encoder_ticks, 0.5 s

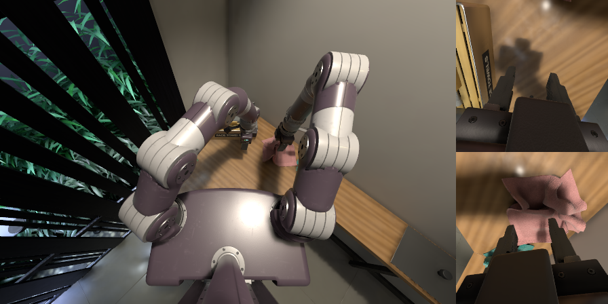R joints 11 46 7 112 1 14 -102, 423 -257 933, 1 0 -100, 100 1 1, 50. L joints -36 44 28 72 -1 35 -57, 430 -81 933, 0 1 -100, -100 6 0, 50. Torso joints 808. Base. Head 0 63. Camera 7 -2 1664, 45 0 -89, 0 -100 0
2169,2569,2128,3325,2061,2212,886,50,1635,2551,2371,2872,2040,2446,1405,50,808,0,0,2048,2050,2764

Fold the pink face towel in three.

2309,2606,2166,3327,2040,2134,756,50,1516,2688,2319,2740,2048,2488,1495,50,808,0,0,2048,2050,2764
